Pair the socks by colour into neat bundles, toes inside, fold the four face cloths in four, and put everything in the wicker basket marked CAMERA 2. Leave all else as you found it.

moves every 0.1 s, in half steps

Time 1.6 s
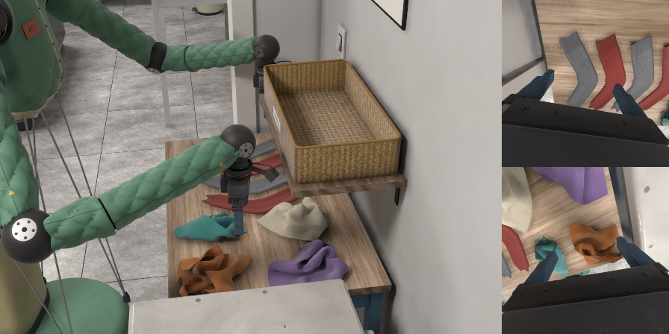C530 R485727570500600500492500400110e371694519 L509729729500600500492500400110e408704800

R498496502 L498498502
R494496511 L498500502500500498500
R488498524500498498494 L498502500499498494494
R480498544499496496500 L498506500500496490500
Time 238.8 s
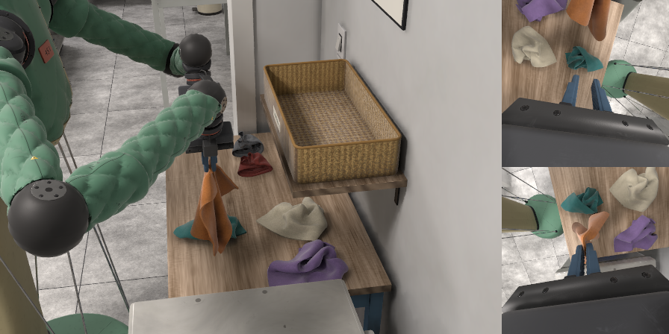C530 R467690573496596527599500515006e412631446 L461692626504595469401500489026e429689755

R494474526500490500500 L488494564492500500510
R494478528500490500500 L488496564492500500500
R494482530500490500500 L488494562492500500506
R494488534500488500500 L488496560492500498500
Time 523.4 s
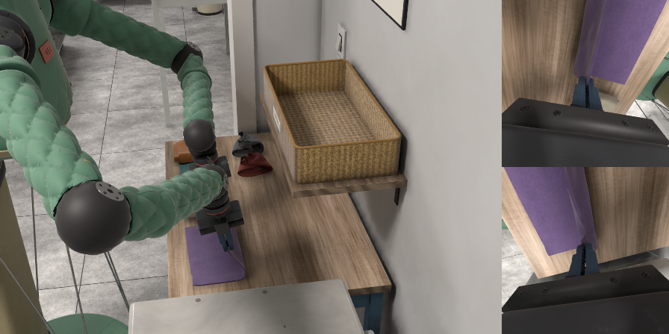C530 R475747566517598509597482514004e425639455 L467747618519598497403518486003e439685744

R458516496500500478500 L456514496504500480500
R458522496502500474500 L456522496504500476500
R462524496504500474500 L460526496504500474500e492520486
R466524496504500476500 L466528496502500476500
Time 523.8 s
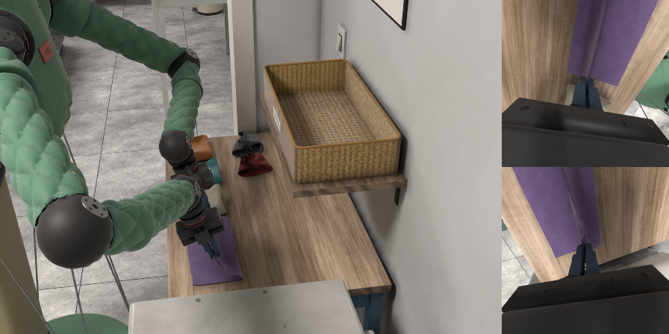C530 R466752565532594510593466513004e417643452 L459752617534594500407534487003e437690742

R472522498504500480500 L474524498502500480500
R476522500502500482500 L478524500502500484500
R480524498502500482500 L478524498502500484500
R484524498502500484500 L482524500502500484500
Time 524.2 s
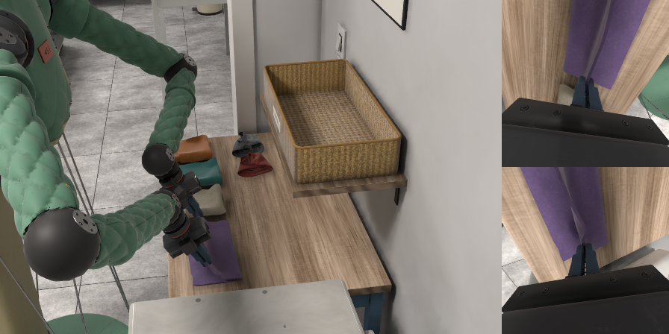C530 R461757564545589512588454513004e412648450 L454757616546589501412546487003e434694740

R486522498502500486500 L486522500502500486500
R488518500502500488500 L488520500502500488500
R488518500500500490500 L488518500502500490500
R492516502500500492500e506512506 L490516500502500492500
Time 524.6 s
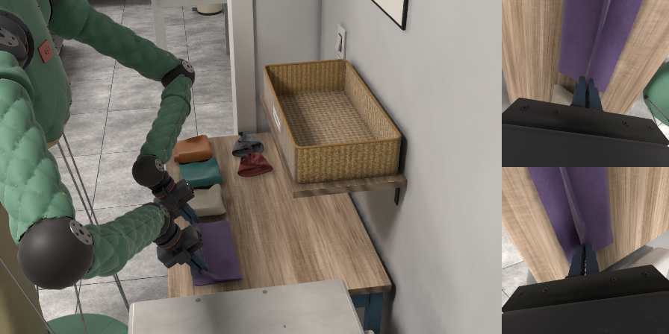C530 R459762564552584513584446512004e410652450 L451762616554584503417554488003e432698738

R494514502500500492500 L494516500500500494500e500504492
R496512500500500494500 L496514502500500494500e502502494
R496508500500500496500 L498508502
hold
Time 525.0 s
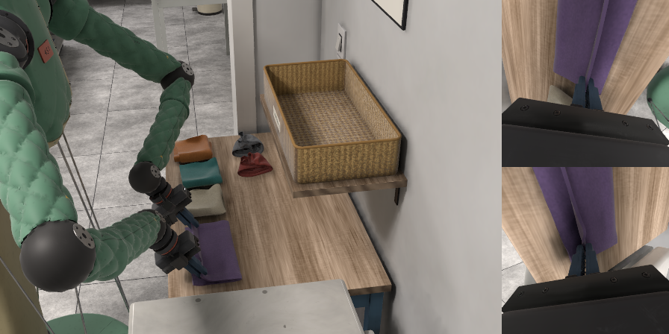C530 R458765563555582513581443512004e410654451 L451766616557582503419557488003e432699737

R498500502500500498500
hold
hold
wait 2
R496496502 L494498502
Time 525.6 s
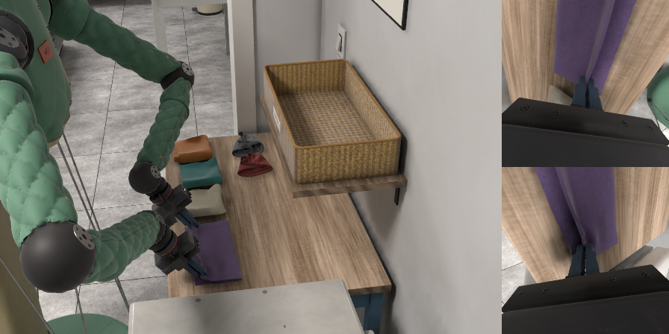C530 R458766564556582513581443512004e410654451 L451766616557582503419557488003e432699737

R494496500500500500509 L490498500500500500503
R492496500 L488498500
R492496500500500500510 L490498500500500500510
L492496502
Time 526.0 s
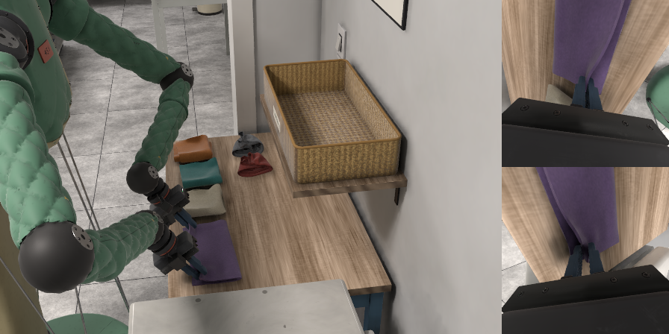C530 R457765563555582514581443512014e409654451 L449766616557582503419557488003e431700737

R494494500 L494494502
R486492500 L486492500
R478492500500500500503 L476490498
R472490498 L466486496
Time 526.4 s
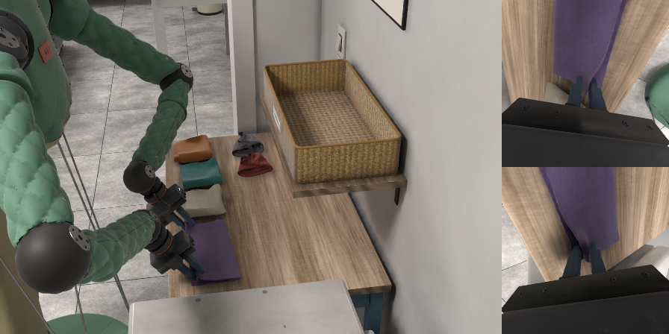C530 R455764563555582514581443512017e408653450 L446765615557582503419557488013e431700737

R468486496500500498504 L464482496500500498505
R472480498 L470476498
R478472500500500500506 L478470502500500500507e508494496
R486456500 L484456510e512486504
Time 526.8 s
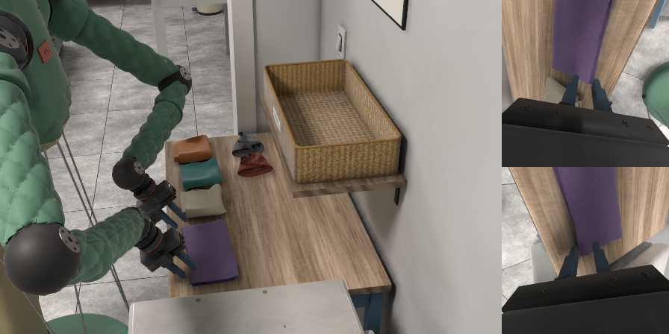C530 R449761562556582514581443512027e405652448 L440760615558582503419558488025e430701736

R490444500500502500500 L488448516e510482512
R494452502502510504500 L492454518498500504500e506482520
R498470502504518508503 L494466518494502506503
R500484500506524510500 L496476520494502508500
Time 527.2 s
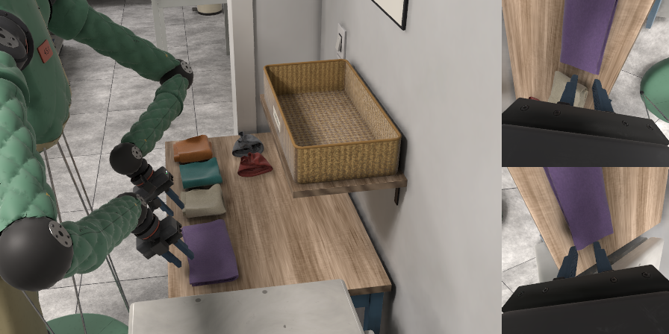C530 R448752562554583511583445505030e403648446 L438751618555583501417555488028e431698740

R500486500508526510500 L498478524494502510500
R502488500508526512500 L498480524492502510500
R502488500506526512503 L498482526492502510500
R504488502506526510500 L498484528494502510500
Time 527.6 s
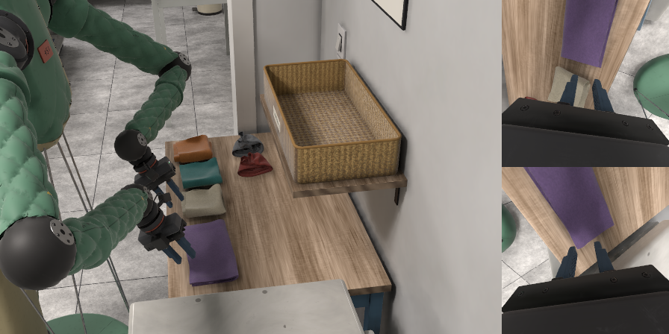C530 R449750562549587506587453486033e404648447 L438747623549587496413548486028e429694749

R504490502506526510500 L498484528494502508503
R506490500508526512500e518494508 L496486528492502508500
R506490500508526512503 L498488530492502510500
R506492500506526512500 L498488532492502510500e490468546
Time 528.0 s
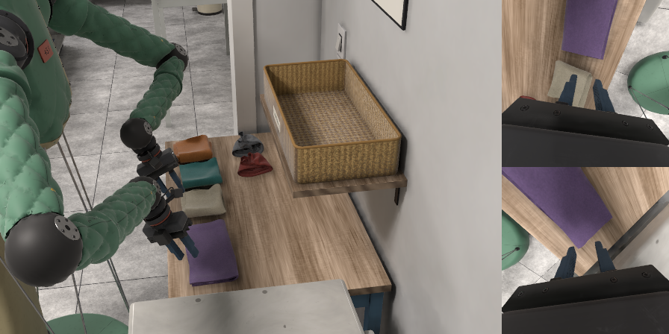C530 R451748562542591502586461466036e407647448 L438745629543590491410541485031e426690759

R506494500506526512500 L498488530494502510503e492470544
R506494500508526510500 L498488530494504510500
R508492500508528510503 L498488530492504510500
R506494500506526512500 L498488530492502510500
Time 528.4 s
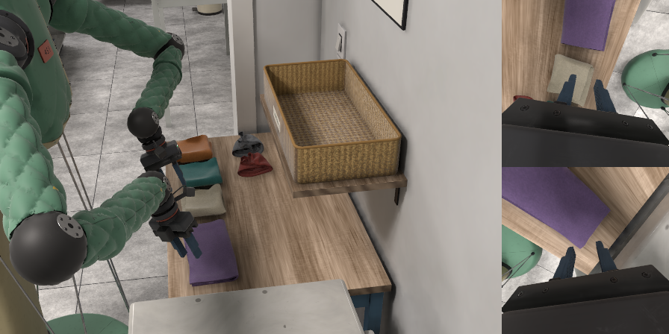C530 R452747561534594500580471448039e408648448 L438742635536592485407534486034e422684768

R506496500506526512500 L498488532494502510500
R506496500506526512500 L498486532494502510500
R506496500508526510500 L498486530492502510503
R506498500508526510500 L498486528492502508500
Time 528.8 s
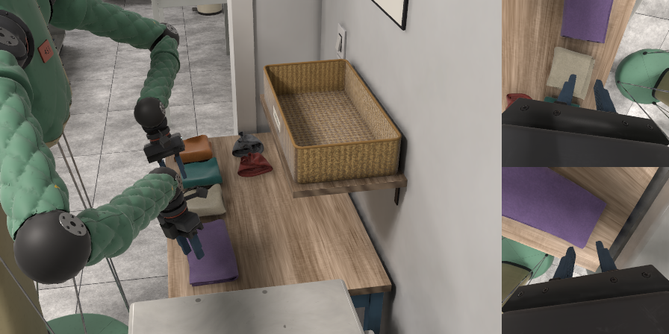C530 R454747561526597499571480432039e409648449 L438740641529594480405526485034e418678777

R506500500506526512500 L498486530492502508500
R508500500506526512500 L498486530494502510500
R508500500508526510500 L498486532494502510500
R508500500508526510500 L498486532492502510500e482460536
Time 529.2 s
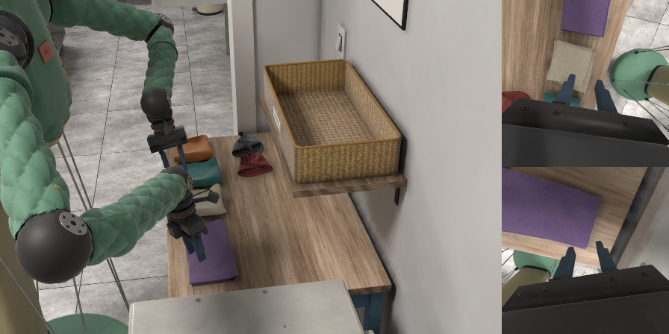C530 R456748561517599500557490418039e410648449 L438737648522594475403519486037e413672785

R506502500506526512503 L498486532492504510500
R506504500506526512500 L498486532492504510500
R508504500508526512500 L498486532492502510500
R508504500508526510500e510498504 L498486532494502510500
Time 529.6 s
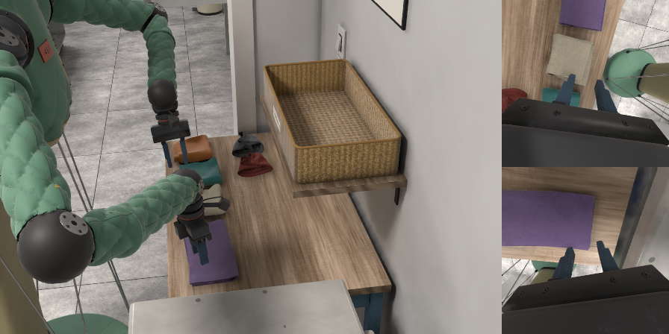C530 R458749560508600503540499408042e410648450 L438735654514594469401511487037e407664793

R508506500506526510500 L498486532494502510503
R508506498506526512500 L498486534492502510500
R508506500508526512500 L498488532492502508500
R508506500506522508500 L498490528494502506500
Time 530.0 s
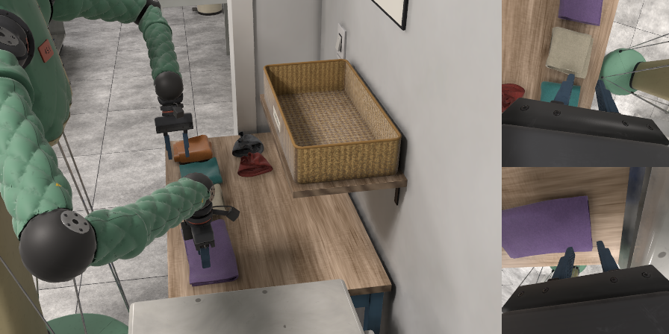C530 R460751560501600507521506403042e411648450 L438732661507593464401503488040e401658800

R504502500504514506500 L498492520496502506500
R500500500502508504500 L498494510
hold
hold
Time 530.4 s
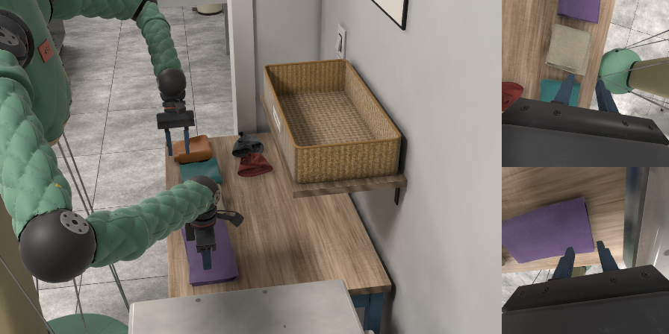C530 R461752560498600509514509401042e411649450 L438732663504593463401500489040e399655802

hold
R498510502
R498524502502498500500
R498538502506498500500
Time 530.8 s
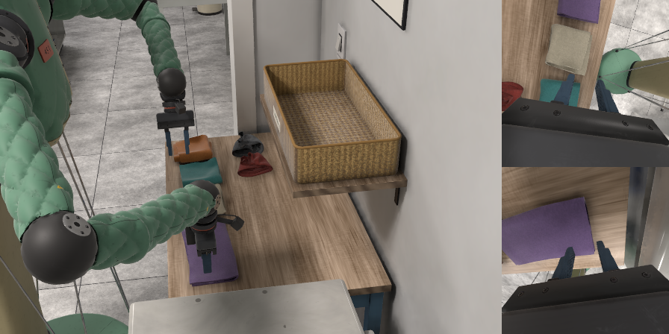C530 R461755560498599510515510402042e411650451 L438732663504593463401500489040e399655802

R500544502506498500500
R500544502506498500500
R498536502506498500500
R498526500 L498498502
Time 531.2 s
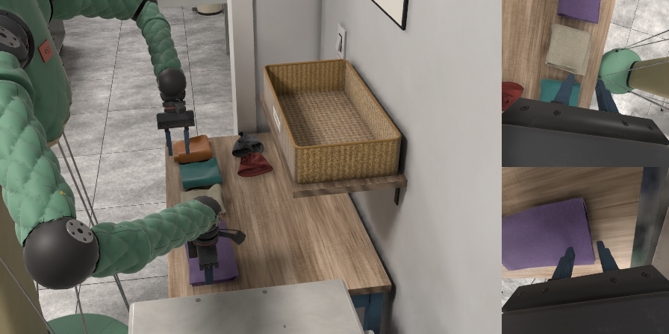C530 R461764560497599514516514402042e411654452 L438732663504593463401500489040e399655802

R498520502
R498516502
R498510502500500500493
R498504504502500500500
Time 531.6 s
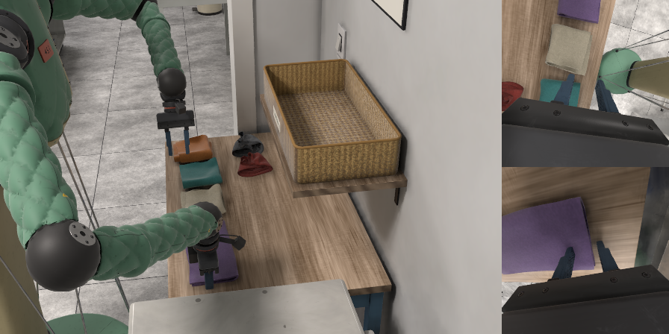C530 R461768560497599515516515402042e411656453 L438732663504593463401500489040e399655802

R498500506504500500487
R498500508508500500500
R498500508510500500493
R498500510512500502500e504498502
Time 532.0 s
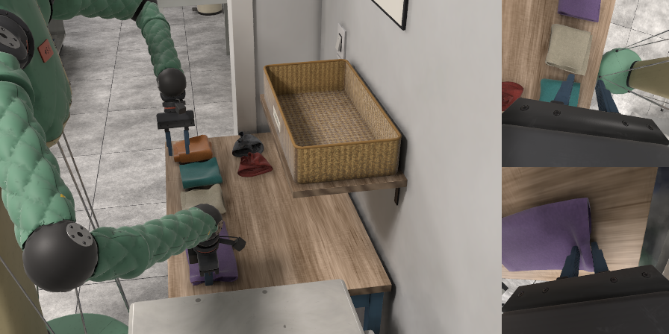C530 R461768562497598520516521403023e410655452 L438732663504593463401500489040e399655802

R496500510512500502493e504496500
R496502512514500502500
R498500510512500502494
R496502512
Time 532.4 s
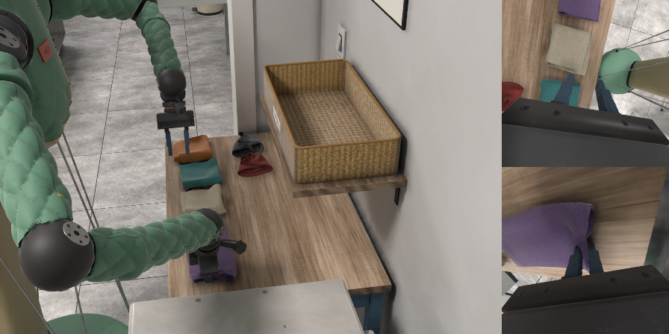C530 R461768563495596528515529405012e410654451 L438732663504593463401500489040e399655802

R496504510502500500494
hold
R498502506500500500495
R498502504500500500495
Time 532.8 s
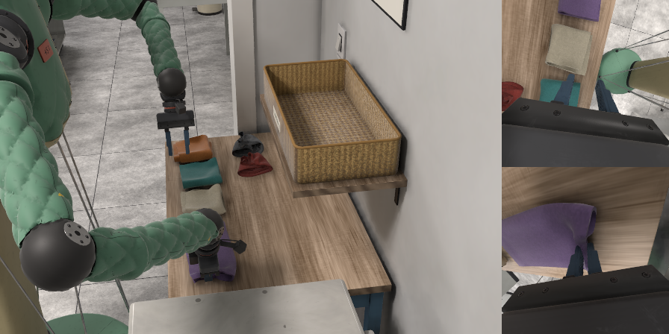C530 R461768564495596529515529406009e410654451 L438732663504593463401500489040e399655802

R496502502500500500495
R496502502
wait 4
R496496502498500500500
R496490502496500500500
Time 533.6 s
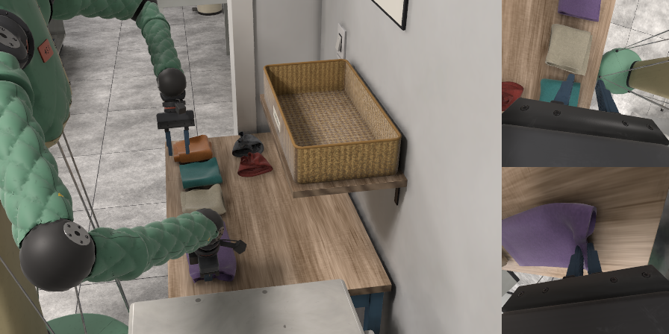C530 R461768564495596529515529406009e410654451 L438732663504593463401500489040e399655802

R496482504494500498500
R496474506494498498500
R496468508494498498500
R496468512494500500500
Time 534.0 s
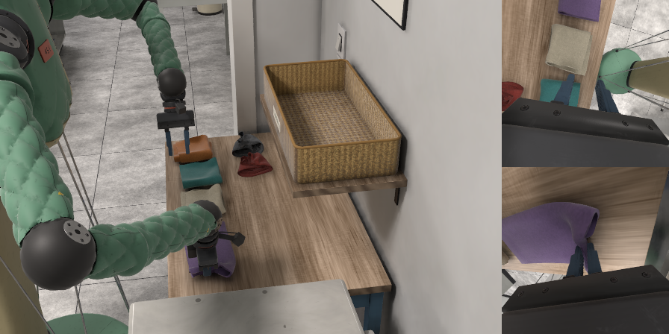C530 R460763565496597525516526405009e410653451 L438731663504593463401500489040e399655802

R494470512492500500500
R494470514490500498500
R494468518490500498500
R494466522490500498500
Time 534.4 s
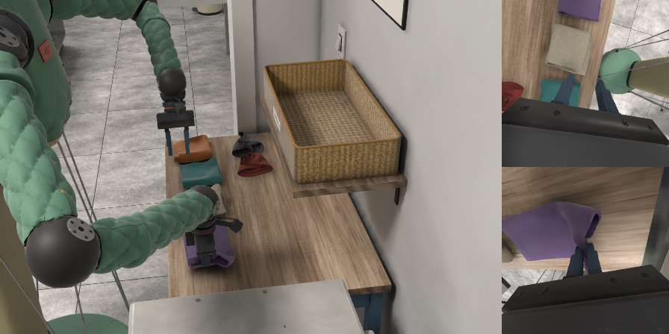C530 R460757568497598519516520403009e412653452 L438732663504593463401500489040e399655802

R494466528488500498500
R494466530488500498500
R494472526490498500500
R496480520492498500500
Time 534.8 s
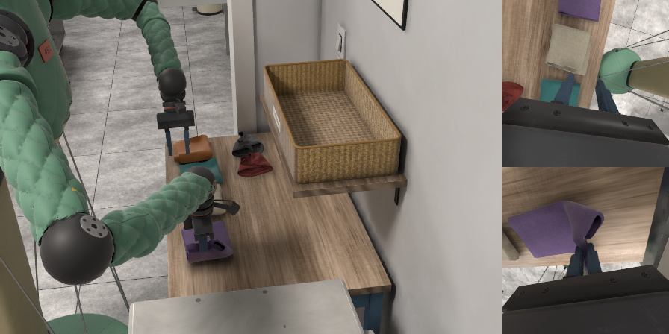C530 R459751573498599512517512402009e417655455 L438732663504593463401500489040e399655802

R496488512
hold
hold
hold
hold
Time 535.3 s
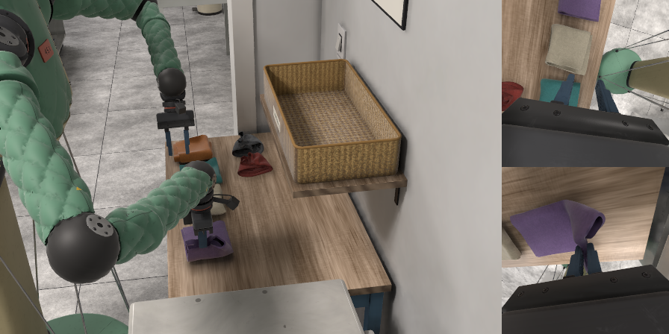C530 R458749575498599510517510402009e419655457 L438731663504593463401500489040e399655802

R498490510496500498500e520502512
R496484520490500498500e534508524
R494480534484500496500e548518540
R492478542480500496500
